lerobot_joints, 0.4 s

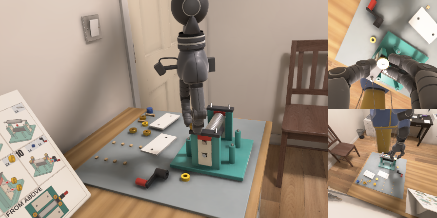R joints 124 6 -137 103 -43 25 -93, 746 26 146, -1 0 -100, 10 -99 0, 23, tips 0 -24 177, 15 21 178, -15 21 178. Torso joints 715. Camera 778 612 429, 7 -92 -38, -100 -4 -8
{"j1.pos": 123.7, "j2.pos": 6.0, "j3.pos": -136.6, "j4.pos": 102.5, "j5.pos": -42.8, "j6.pos": 24.7, "j7.pos": -93.1, "grip.pos": 15, "thumb_x.pos": 0.0, "thumb_y.pos": -23.8, "thumb_z.pos": 176.6, "index_x.pos": 15.2, "index_y.pos": 21.4, "index_z.pos": 177.5, "middle_x.pos": -15.2, "middle_y.pos": 21.5, "middle_z.pos": 177.5, "t1.pos": 714.5}

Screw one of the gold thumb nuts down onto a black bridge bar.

{"j1.pos": 127.5, "j2.pos": 2.1, "j3.pos": -143.4, "j4.pos": 103.3, "j5.pos": -33.3, "j6.pos": 26.9, "j7.pos": -137.3, "grip.pos": 16, "thumb_x.pos": 0.0, "thumb_y.pos": -24.0, "thumb_z.pos": 176.5, "index_x.pos": 15.2, "index_y.pos": 22.4, "index_z.pos": 177.5, "middle_x.pos": -15.2, "middle_y.pos": 22.0, "middle_z.pos": 177.5, "t1.pos": 714.6}
